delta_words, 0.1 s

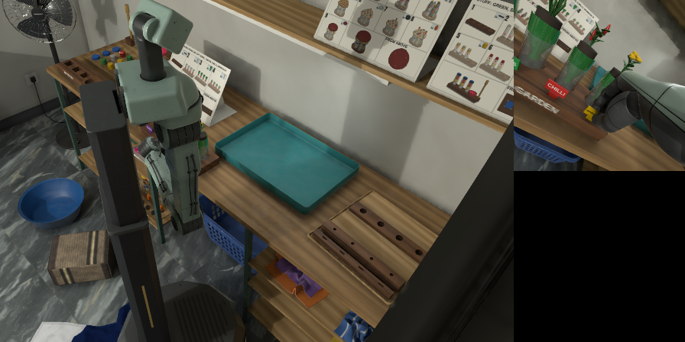R -250 1325 1518, 25 94 23, 68 -34 65, 0, tips 19 46 148, 31 64 150, 9 65 150, -13 52 67. Base. Camera 1400, 2 68 74, 100 -3 0

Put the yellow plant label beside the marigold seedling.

R down 1 open 1t500499500i501500500m500501500r500500500 B500500500
